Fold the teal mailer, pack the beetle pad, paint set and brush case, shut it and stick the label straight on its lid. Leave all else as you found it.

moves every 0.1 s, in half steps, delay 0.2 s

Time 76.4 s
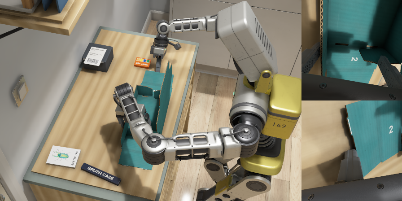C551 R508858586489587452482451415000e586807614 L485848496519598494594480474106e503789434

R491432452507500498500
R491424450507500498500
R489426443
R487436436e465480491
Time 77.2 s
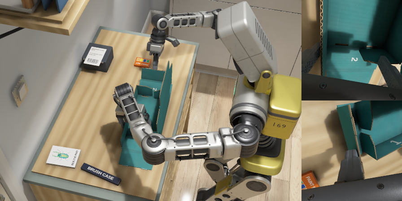C551 R504836566490589455482454413012e576801612 L485848496520598495594480474106e503789434

R486526424482500503500
R488532434482500503500
R489528448
R493520459503498497500
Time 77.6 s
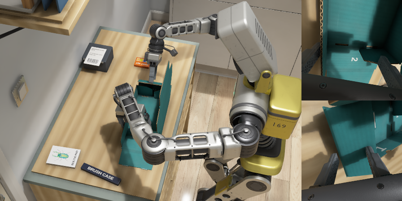C551 R500840551488582444483442420052e573807608 L485848496520598495594480474106e503789434

R500532466531492479500
R510544477561488463500e404464440
R519554484576488449500
R529562491574492439500
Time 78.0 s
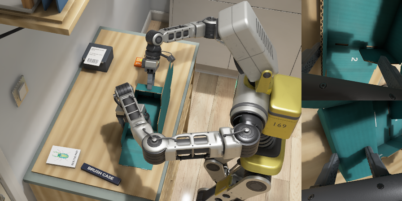C551 R499841544499592461482461410050e561803601 L485848497519598495595480474106e503789434

R539566494550494440500e428486412
R547570498521498442500e459496438
R499502502499500502500e503504503 L499502502500500500500
R496502502495500512500e513510519
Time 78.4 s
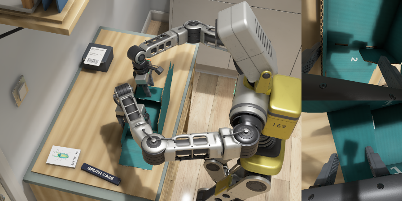C551 R500843543533594499480506402052e543793583 L485848496520598495595480474106e503789434

hold
hold
hold
hold
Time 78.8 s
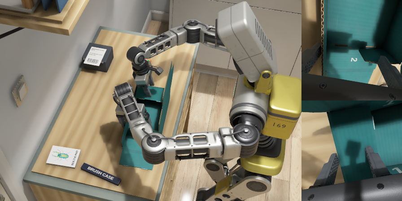C551 R500843543527596498481504402052e544794585 L486848497521598495594478474106e503789434

R500502503511502496500e494490489 L497502497
R500500503520502496500e483476477 L498502493502500501496
R499500502517500496500e489474482 L498506493
R500500503504500498522 L503512497499500502500
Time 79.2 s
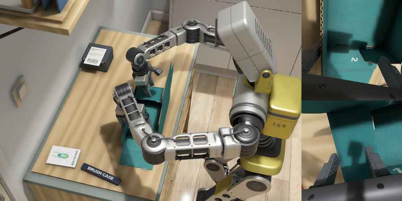C551 R500843543530595505480512403052e542791583 L485847496520598495594479474102e503789433

R502502513494500500500
R503504521490500502500e515496529
R503504515487500502500e516502527
R500504506487502502500e514508520
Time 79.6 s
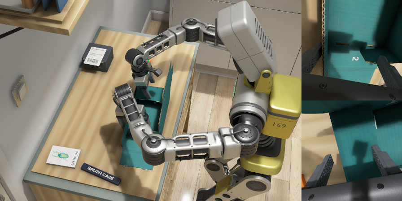C551 R500843545529596503480509402074e543790585 L485848496520598495594479475101e503789433

hold
R500504500497500500500
hold
hold
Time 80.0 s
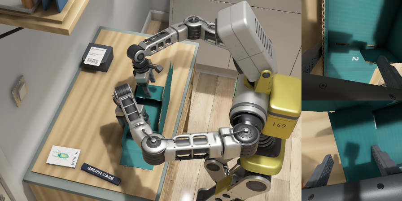C551 R500843546528596497479503402074e545791587 L485848496520598494594479475102e503789433

R500506500483500504500 L503512503
R500512500468498507500 L503514505
R500516503465498507500
R500514500472500505488
